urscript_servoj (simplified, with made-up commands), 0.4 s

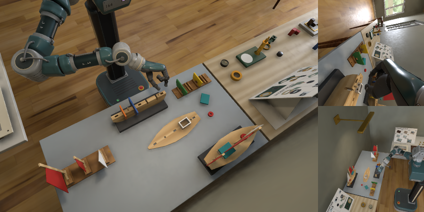R joints 67 49 -76 121 49 -43 -19, 534 -7 138, 65 3 -76, 5 99 9, 11, tips 15 28 124, 15 65 126, 6 44 74, -10 40 66, -21 39 60. Torso joints 636. Base. Camera 874 -294 825, -34 29 -89, 55 83 6
servoj([1.1626, 0.8534, -1.3226, 2.1126, 0.8506, -0.7522, -0.3367])
rq_move(227)
set_thumb([0.015, 0.028, 0.124])
set_index([0.015, 0.065, 0.126])
set_middle([0.006, 0.044, 0.074])
set_ring([-0.010, 0.040, 0.066])
set_little([-0.021, 0.039, 0.060])
set_torso([0.636])
set_base([0.000, 0.000, 0.0000])

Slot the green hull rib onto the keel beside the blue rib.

servoj([1.1289, 0.5735, -1.3689, 1.9953, 0.6462, -0.8612, -0.1955])
rq_move(226)
set_thumb([0.015, 0.029, 0.124])
set_index([0.015, 0.065, 0.125])
set_middle([0.006, 0.044, 0.073])
set_ring([-0.010, 0.040, 0.065])
set_base([0.000, 0.000, -0.0001])
